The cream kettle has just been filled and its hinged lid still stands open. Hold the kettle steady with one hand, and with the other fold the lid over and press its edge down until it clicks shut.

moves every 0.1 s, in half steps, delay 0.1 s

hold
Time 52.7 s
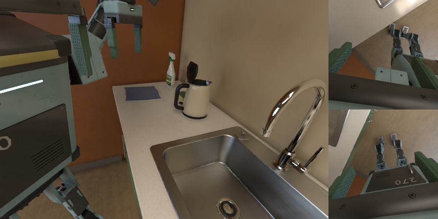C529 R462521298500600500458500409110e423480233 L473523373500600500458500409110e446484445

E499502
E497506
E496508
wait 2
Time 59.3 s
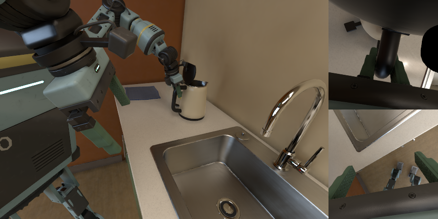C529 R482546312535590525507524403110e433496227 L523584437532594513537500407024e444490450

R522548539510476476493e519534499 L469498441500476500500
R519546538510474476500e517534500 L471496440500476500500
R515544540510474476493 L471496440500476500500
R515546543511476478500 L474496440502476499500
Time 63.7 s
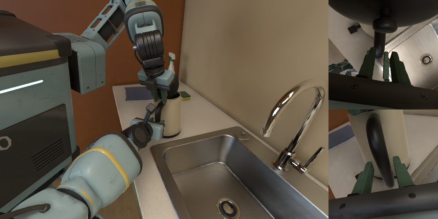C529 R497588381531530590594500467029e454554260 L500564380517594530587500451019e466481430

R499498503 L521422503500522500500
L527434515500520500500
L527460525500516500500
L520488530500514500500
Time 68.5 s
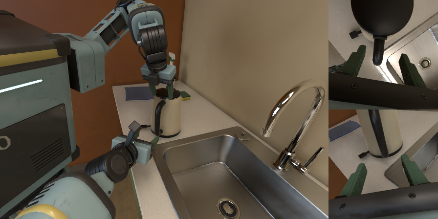C529 R488589356532530590594500467064e446557235 L501566385515594531590501456062e467489437

L497568499499488498480
L501556504499490498500
L501542504500494500500
L501522504498496501500
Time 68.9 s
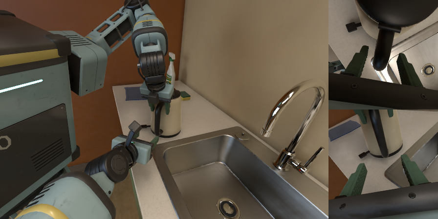C529 R488589356532530590594500467064e446557235 L499581384512594532594500465046e475491432

L501508502
L500500500500500500500
L500500500500500500460
L500500500500500500460
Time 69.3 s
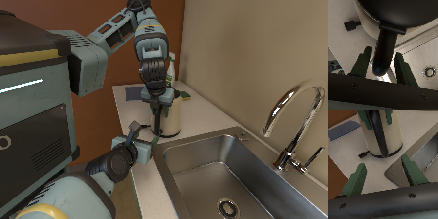C529 R488589356532530590594500467064e446557235 L499584385511594532594500466042e477492431

L500500500500500500460
hold
hold
hold
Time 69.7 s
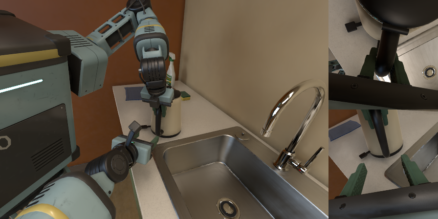C529 R488589356532530590594500467064e446557235 L499584385511594532594500467023e477492432

hold
hold
hold
hold
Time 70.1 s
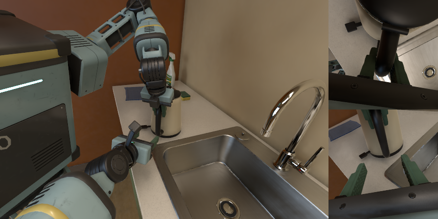C529 R488589356532530590594500467064e446557235 L499584385511594532594500467023e477492432

R502502499
hold
hold
hold
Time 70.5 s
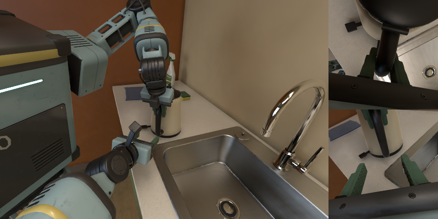C529 R488589356532530590594500467064e446557235 L499584385511594532594500467023e477492432

L505500507500506500500
L509500516500510500500
L514500527500516500500
L518500536500520500500
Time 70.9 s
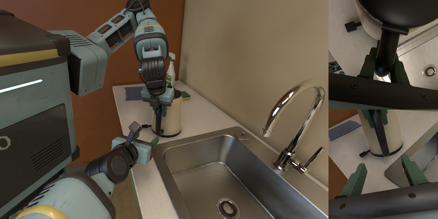C529 R488589356532530590594500467064e446557235 L500584385512594531593500464024e475493434

L519498542501524502500
L521498549503526501500
L523500552502528499500e452530550
L521498551501526502500
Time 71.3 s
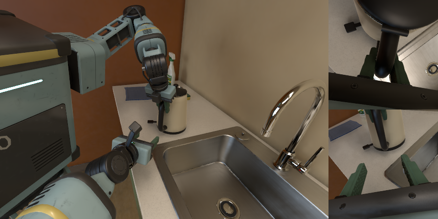C529 R488589356532530590594500467064e446557235 L504584395518594528585499448024e468500445

L523498552501526502500
L525498554503526501500
L526498555503528501500
L526498555502528499500
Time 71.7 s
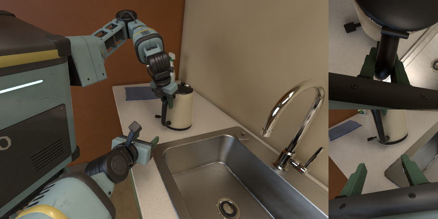C529 R488589356532530590594500467064e446557235 L509584406523594524573500432024e457502452

L528496556502526499500
L528496556502526499500
L530496557502526499500
L528496558501526502500
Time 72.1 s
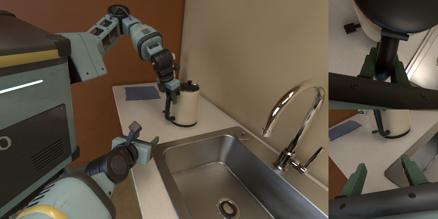C529 R488589356532530590594500467064e446557235 L515584418528594519558499418024e448498454

L528496558501526502500
L530496557502526499500
L532496558501526497500
L533496559502526499500
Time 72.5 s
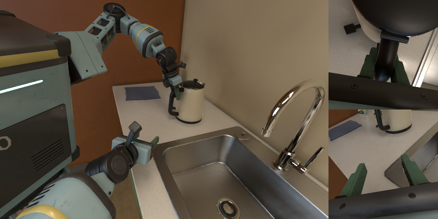C529 R488589356532530590594500467064e446557235 L521584431531594513540500408024e443497455

L529496553500522500500
L525496544500518500500
L520498532502514499500
L515500521501510497500
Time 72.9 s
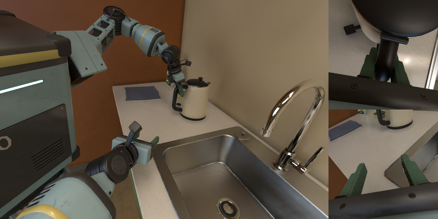C529 R488589356532530590594500467064e446557235 L528584443532594508524500403024e442501457

L508498512500506500500
hold
hold
L499496498
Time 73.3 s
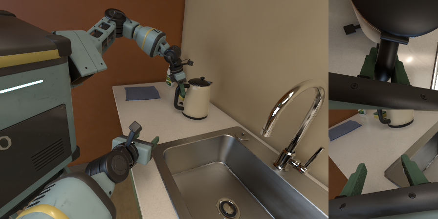C529 R488589356532530590594500467064e446557235 L530584446533594506519500402024e442502457

L499496498500500500540
L499496498500500500540
L499496498500500500540
L499502498500500500527
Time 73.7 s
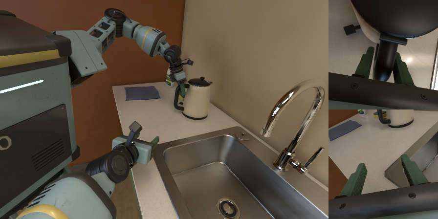C529 R488589356532530590594500467064e446557235 L530583446534594507519500402041e442502457

L500502500
hold
L497498499
L486480497
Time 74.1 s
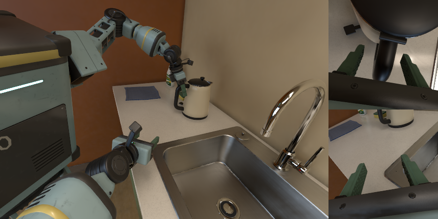C529 R488589356532530590594500467064e446557235 L530584446534594507519500402068e442502457

L472460495
L460442491
L450434491
L444432490
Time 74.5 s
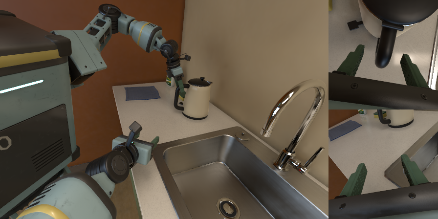C529 R488589356532530590594500467064e446557235 L525576445534594507519500402068e436497456

L444438490
L450448491e441494495
L461462493e452512504
L478480496e475512505
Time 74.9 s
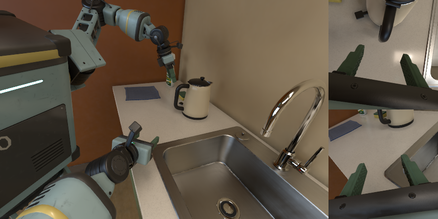C529 R488589356532530590594500467064e446557235 L513562443534594507519500402068e421492454

hold
hold
hold
hold
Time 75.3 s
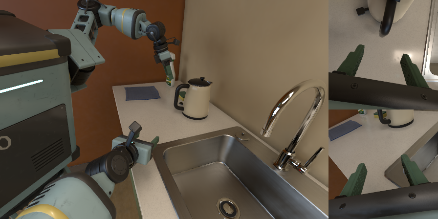C529 R488589356532530590594500467064e446557235 L510560442534594506519500402068e418493455

hold
hold
hold
hold
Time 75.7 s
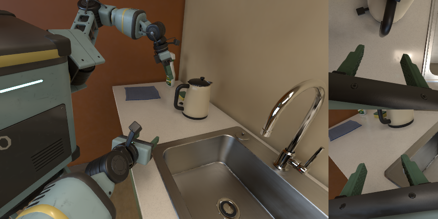C529 R488589356532530590594500467064e446557235 L510560442534594506519500402068e418493455

hold
hold
hold
hold
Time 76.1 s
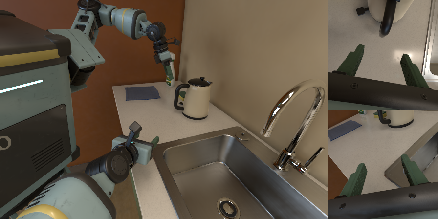C529 R488589356532530590594500467064e446557235 L510560442533594506519500402068e418493455

done
